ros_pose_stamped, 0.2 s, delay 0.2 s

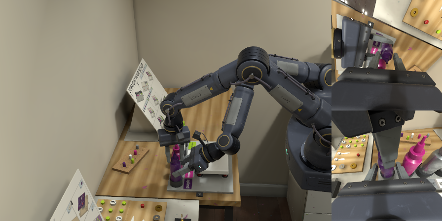R 578 214 80, 84 10 -53, 12 -99 0, 52. L 584 215 132, 0 0 -100, 91 41 0, 39. Base. Camera 293 1318 951, 24 -85 -48, -97 -24 -6
right_pose: {position: {x: 0.5783, y: 0.2140, z: 0.0799}, orientation: {x: -0.874, y: -0.053, z: -0.483, w: 0.028}}
right_gripper: {position: 0.0519}
left_pose: {position: {x: 0.5835, y: 0.2153, z: 0.1319}, orientation: {x: 0.545, y: 0.838, z: -0.001, w: 0.002}}
left_gripper: {position: 0.0387}
base: {forward: 0.0000, left: 0.0000, turn_left: 0.000}

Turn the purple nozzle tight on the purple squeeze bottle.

right_pose: {position: {x: 0.5788, y: 0.2141, z: 0.0797}, orientation: {x: -0.874, y: -0.053, z: -0.483, w: 0.029}}
right_gripper: {position: 0.0119}
left_pose: {position: {x: 0.5837, y: 0.2155, z: 0.1314}, orientation: {x: 0.545, y: 0.838, z: -0.001, w: 0.002}}
left_gripper: {position: 0.0000}
